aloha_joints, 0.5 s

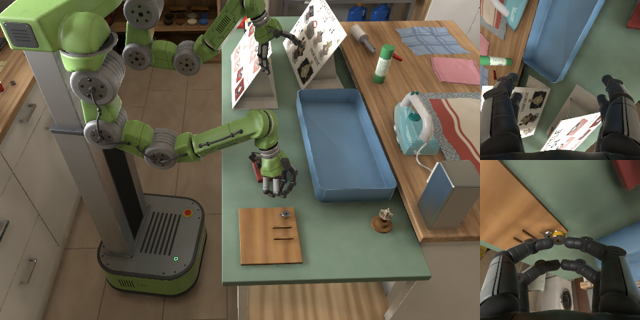R joints -6 -7 55 70 127 119 80, 582 -204 84, 35 -19 -92, 47 88 0, 13, tips 18 -16 131, 18 14 132, -18 8 129, -18 -8 128. L joints 6 -15 85 75 116 153 143, 537 243 289, 50 5 -87, -72 -53 -45, 126, tips 18 74 147, 18 -74 147, -18 -74 147, -18 74 147. Torso joints 680. Camera 535 -984 1026, -8 69 -72, 99 12 0
[0.099, -0.270, 1.484, 1.311, 2.023, 2.663, 2.494, 1.00, 0.018, 0.074, 0.147, 0.018, -0.074, 0.147, -0.018, -0.074, 0.147, -0.018, 0.074, 0.147, -0.097, -0.130, 0.952, 1.214, 2.211, 2.082, 1.389, 0.11, 0.018, -0.016, 0.131, 0.018, 0.014, 0.132, -0.018, 0.008, 0.129, -0.018, -0.008, 0.128, 0.680]

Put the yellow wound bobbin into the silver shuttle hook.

[0.099, -0.269, 1.483, 1.312, 2.024, 2.662, 2.494, 1.00, 0.018, 0.074, 0.147, 0.018, -0.074, 0.147, -0.018, -0.074, 0.147, -0.018, 0.074, 0.147, -0.413, -0.158, 0.966, 1.237, 2.042, 2.215, 1.563, 0.00, 0.018, -0.011, 0.128, 0.018, 0.008, 0.128, -0.018, 0.008, 0.129, -0.018, -0.009, 0.128, 0.680]
